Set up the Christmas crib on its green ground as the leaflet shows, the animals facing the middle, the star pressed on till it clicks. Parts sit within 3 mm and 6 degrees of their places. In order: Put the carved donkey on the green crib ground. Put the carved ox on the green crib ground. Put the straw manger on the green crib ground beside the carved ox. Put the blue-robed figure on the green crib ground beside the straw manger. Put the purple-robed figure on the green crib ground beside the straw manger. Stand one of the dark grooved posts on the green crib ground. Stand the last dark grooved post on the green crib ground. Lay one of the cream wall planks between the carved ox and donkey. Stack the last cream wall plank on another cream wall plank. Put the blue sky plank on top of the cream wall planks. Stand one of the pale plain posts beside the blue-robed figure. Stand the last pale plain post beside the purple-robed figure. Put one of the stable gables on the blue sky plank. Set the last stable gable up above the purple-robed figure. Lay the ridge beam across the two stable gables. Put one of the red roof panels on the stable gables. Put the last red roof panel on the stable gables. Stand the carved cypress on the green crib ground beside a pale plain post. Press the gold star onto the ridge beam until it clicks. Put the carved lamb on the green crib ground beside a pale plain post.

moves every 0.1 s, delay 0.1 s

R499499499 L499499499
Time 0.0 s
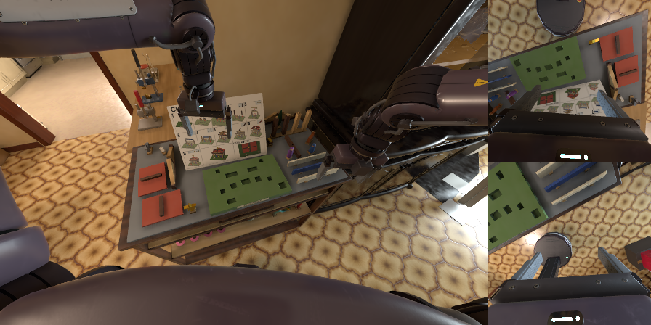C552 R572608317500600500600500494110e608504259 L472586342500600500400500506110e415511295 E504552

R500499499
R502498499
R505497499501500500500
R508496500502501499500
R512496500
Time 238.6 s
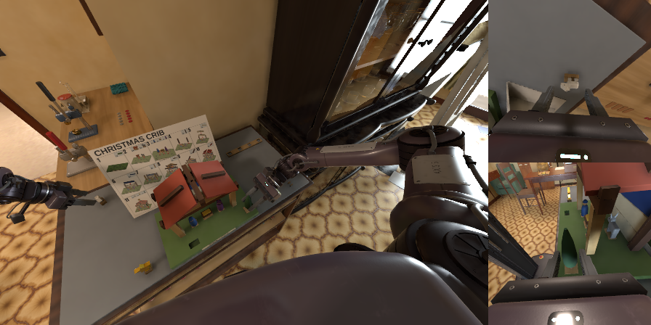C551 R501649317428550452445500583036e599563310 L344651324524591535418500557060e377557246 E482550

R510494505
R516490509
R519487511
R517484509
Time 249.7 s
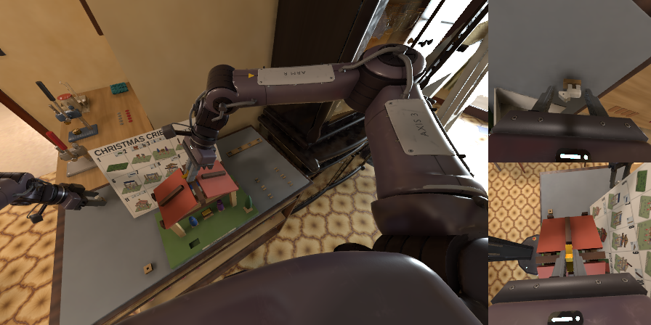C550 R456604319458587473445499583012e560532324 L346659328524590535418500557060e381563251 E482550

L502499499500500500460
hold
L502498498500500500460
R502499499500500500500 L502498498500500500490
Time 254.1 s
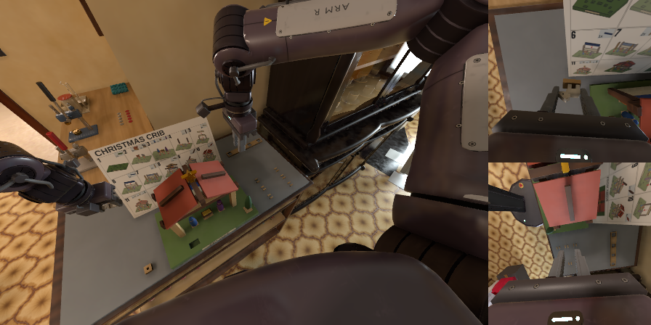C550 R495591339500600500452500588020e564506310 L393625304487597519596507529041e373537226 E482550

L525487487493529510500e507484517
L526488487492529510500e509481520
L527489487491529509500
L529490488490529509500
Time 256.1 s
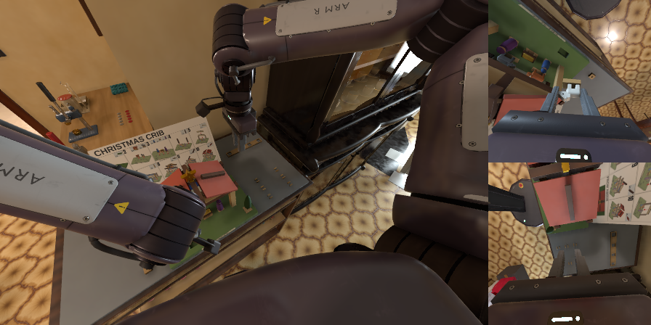C550 R495591339500600501452499588020e563506310 L452623281465592517452498412041e425507273 E482550

L507539509501525500500e514528523
L505542510503524500500
L504541510503522500500
L503535508503518500500
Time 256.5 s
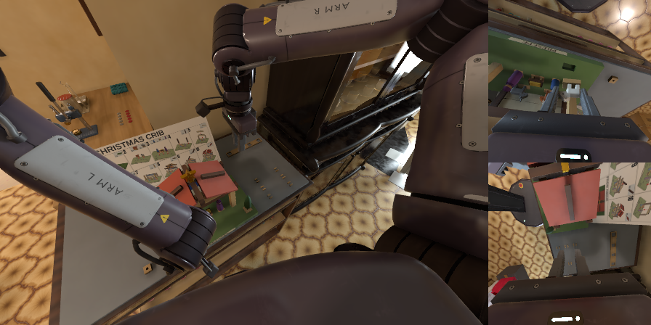C551 R495591339500600500452499588020e563506310 L455641285474592530424499435041e433520283 E482550

L502528505503512500500e503528511
L501520502502506500500e498522508
L499512500e498513504
L499505499500500500500e499506501
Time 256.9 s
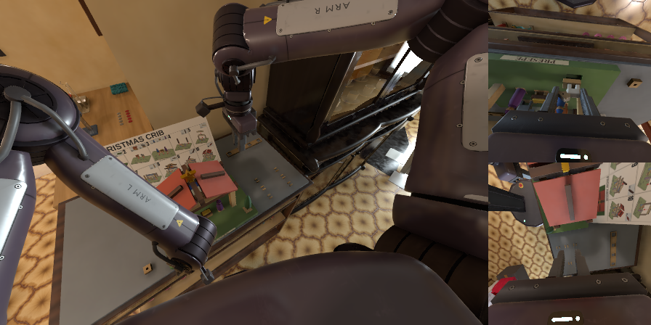C551 R495591339500600501452499588020e563506310 L455651287477591536417501445041e434529287 E482550

hold
hold
hold
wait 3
R499499498 L498501499
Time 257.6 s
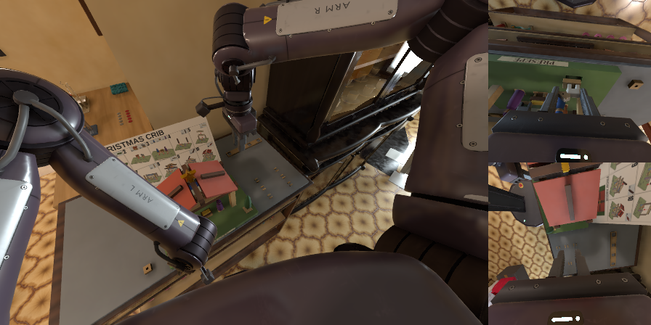C550 R495590339500600500452499588020e563506310 L455651287477591536417501445041e434529287 E482550

hold
hold
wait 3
L499500499
L498501499
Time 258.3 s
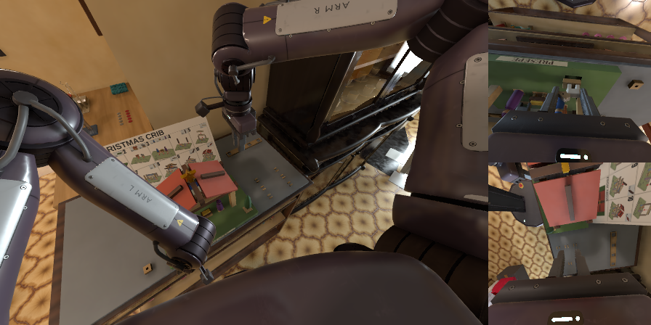C550 R495590339500600500452499588020e563506310 L455652287477591535417501445041e433529287 E482550

L498502498499500500500
L498503498
L499503499
L500503499e494507501
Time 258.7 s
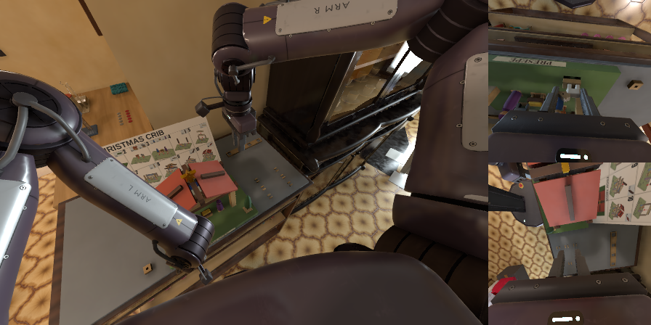C550 R495590339500600500452499588020e563506310 L454653287477591535417500445041e433530287 E482550

L500504499500500501500e491511502
R499500498 L500505499e491512502
L500504499e494509501
L499506499
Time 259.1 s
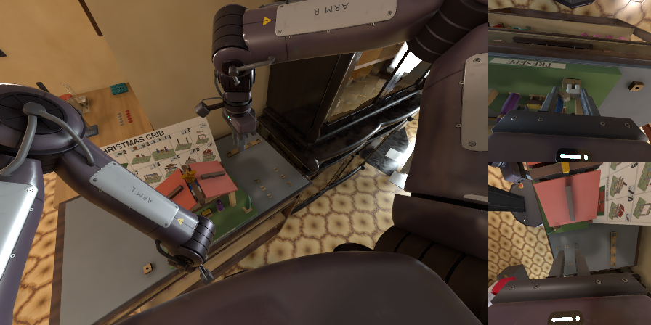C550 R495591339500600501452499588020e563506311 L454655287476591535417499445041e430534288 E482550

L499505499
L500504499
L500503499
hold
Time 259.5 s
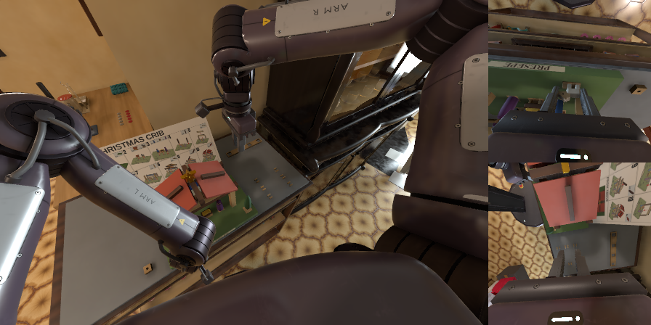C550 R495591339500600500452499588020e563506310 L454657287476591534417499445041e430537288 E482550

L499501499
hold
hold
L500500499
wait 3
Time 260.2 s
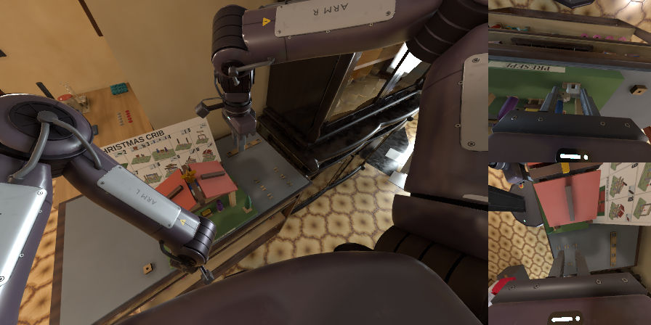C550 R495591339500600500452499588020e563506310 L454657287476591535417499445041e431537288 E482550

R500499499
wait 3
L500499499500500500514
L500499499500500500509
hold
hold
L500498498
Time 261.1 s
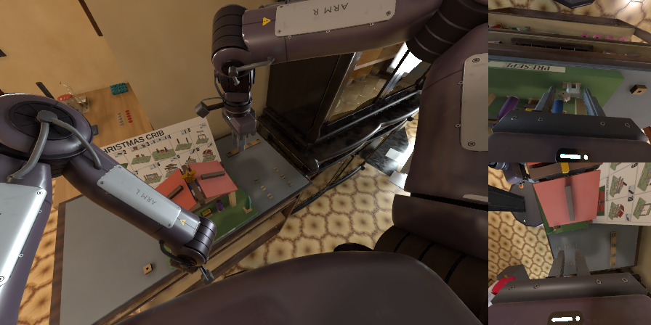C551 R495591339500600500452499588020e563506310 L454657287476591534417499445055e431537288 E482550

L502491495
L504482491
L507471488
L507464488
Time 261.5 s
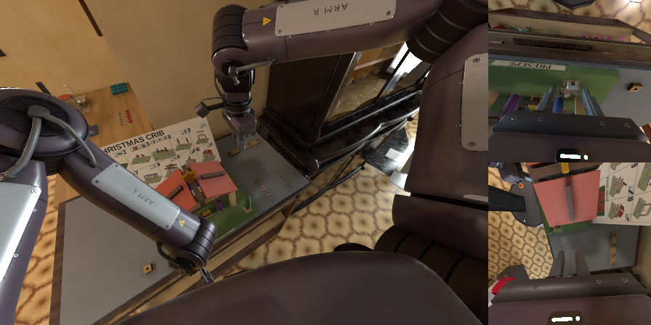C551 R495591339500600500452499588020e563506310 L455651285476591534417499445050e431531287 E482550

L505466491500500500500
L502472494
L500480497
L500487499
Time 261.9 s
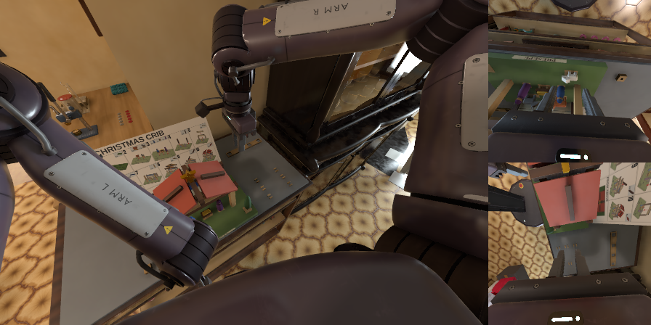C550 R495591339500600500452499588020e563506310 L457639282477591535417499445050e430523284 E482550

L500494499
hold
hold
hold
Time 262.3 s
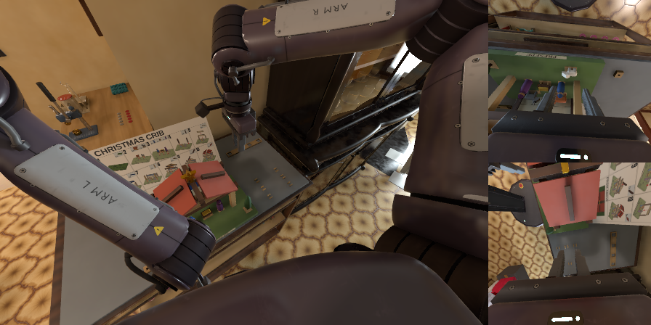C550 R495591339500600500452500588020e563506310 L457635282476591534417499445050e429521283 E482550

hold
hold
Le488511502
Le479523504
Le477528503
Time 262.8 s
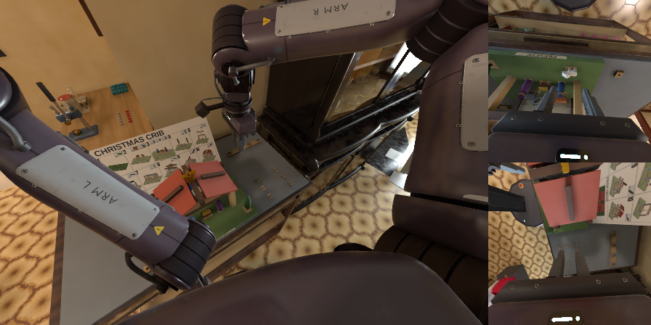C550 R495591339500600501452499588020e563506310 L457635282476591534417499445050e425526284 E482550

Le479528502
L500499499e485522501
hold
hold
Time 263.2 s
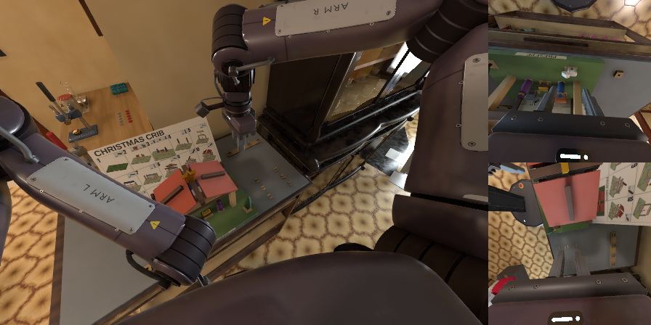C551 R495591339500600501452499588020e563506310 L458635282477591534417499445050e419534284 E482550

hold
hold
hold
B496499500
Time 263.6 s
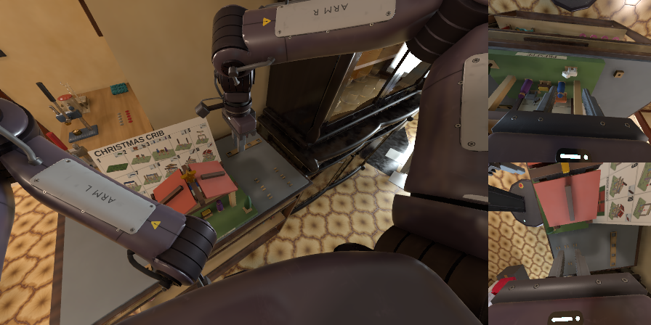C550 R495591339500600501452499588020e563506310 L457635282476591534417499445050e419534284 E482550

B485496500
B471492500
B460489500
B458489500
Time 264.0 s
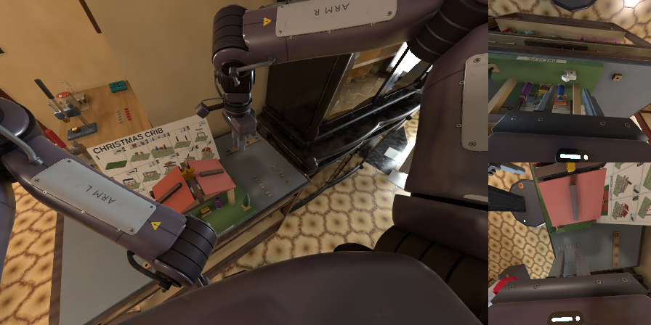C551 R495591338500600500452500588020e567505305 L458636280477591534417499445050e423534280 E482550

B466491500
B481495500
hold
hold
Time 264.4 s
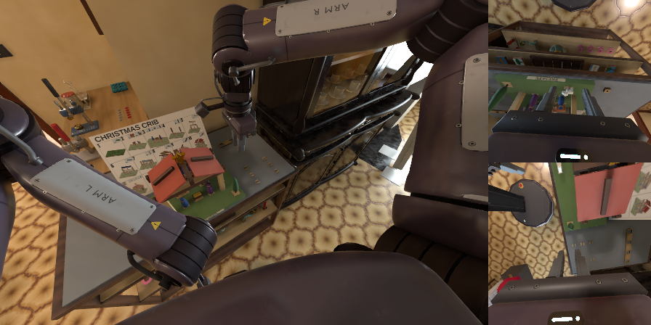C550 R494590341499600501452498588020e560507315 L456635284476590535417499445050e416535288 E482550

hold
hold
hold
hold
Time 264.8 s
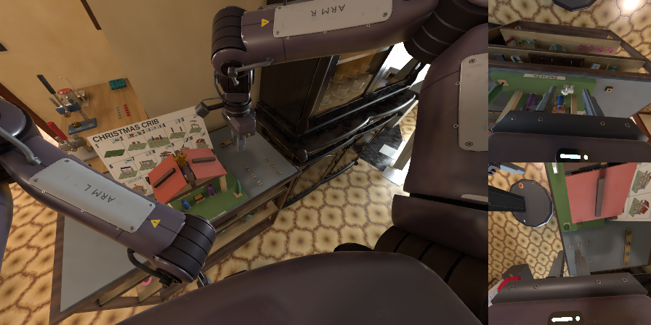C551 R495591339500600500452500588020e564506309 L458636281477591534417499445050e421534283 E482550

hold
hold
hold
hold
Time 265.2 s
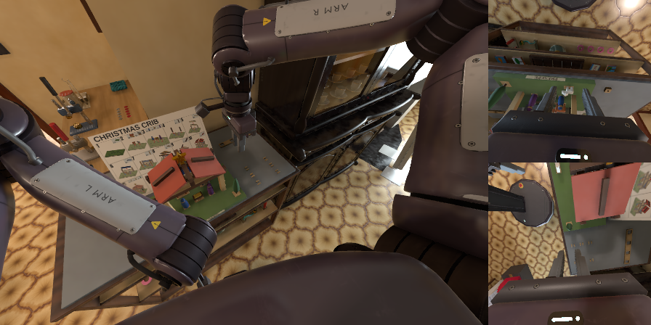C550 R495591340500600501452499588020e562506311 L457635282476591535417499445050e419534285 E482550

hold
hold
hold
hold
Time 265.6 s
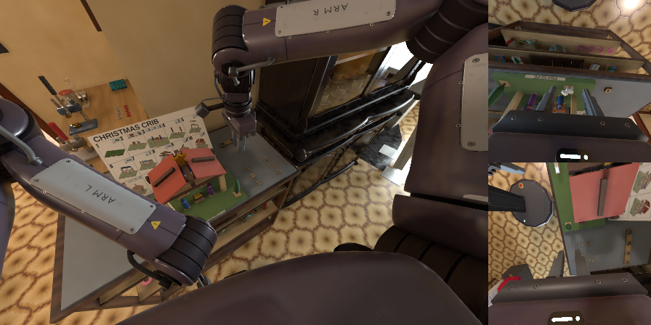C550 R495591339500600501452499588020e563506310 L457635282476591534417499445050e419534285 E482550

hold
hold
hold
hold
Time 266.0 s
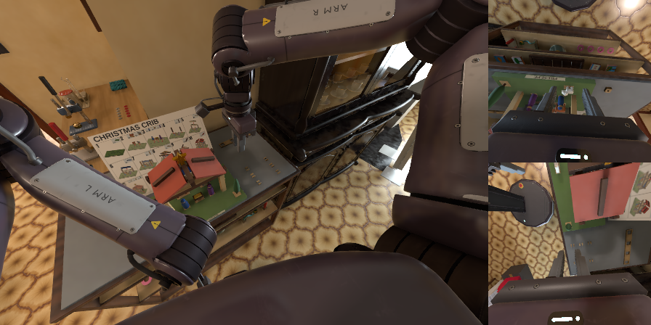C551 R495591339500600500452500588020e563506310 L458635282476591534417499445050e419534284 E482550

hold
hold
hold
hold
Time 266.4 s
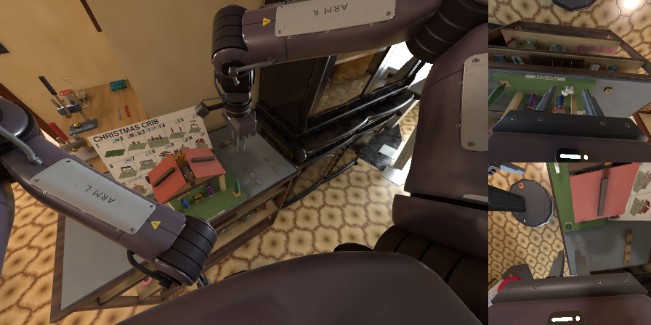C550 R495591339500600501452499588020e563506310 L457635282476591534417499445050e419534285 E482550

done
